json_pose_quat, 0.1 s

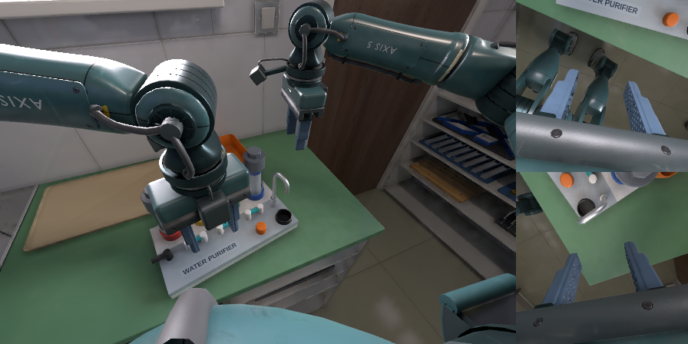R 486 -204 1086, 1 0 -100, 100 -4 1, 52. L 302 0 1064, 1 0 -100, 31 -95 1, 54. Base. Camera 109 -21 1360, 71 -18 -68, -25 -97 0
{"right": {"position": [0.486, -0.204, 1.086], "rotation": [0.001, 0.721, 0.693, 0.003], "gripper": 0.052}, "left": {"position": [0.302, 0.000, 1.064], "rotation": [0.003, 0.988, 0.155, 0.003], "gripper": 0.054}, "base": [0.000, 0.000, 0.000]}

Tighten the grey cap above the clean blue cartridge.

{"right": {"position": [0.485, -0.206, 1.086], "rotation": [0.000, 0.720, 0.693, 0.000]}}
